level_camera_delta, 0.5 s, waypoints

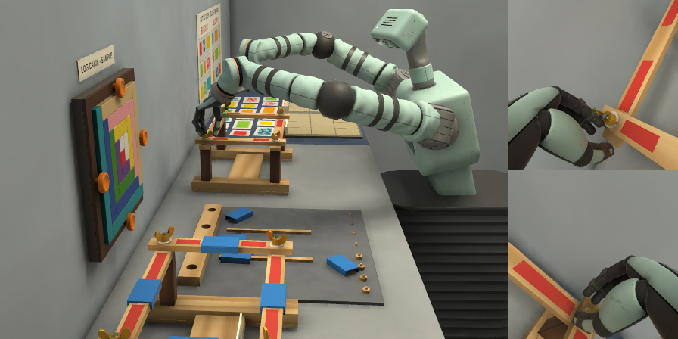R -109 440 1865, -1 100 0, -99 -1 15, 21, tips 13 22 104, 18 56 105, 3 56 105. L -127 440 1566, 0 100 1, 89 1 -46, 21, tips 12 -22 105, 18 -56 106, 3 -56 105. Base. Camera 625, 0 33 94, 100 0 0

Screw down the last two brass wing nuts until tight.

R500484505502478501500t500500500i500500500m500500500 L499484503501476500501t500500500i500500500m500500500 B500500500
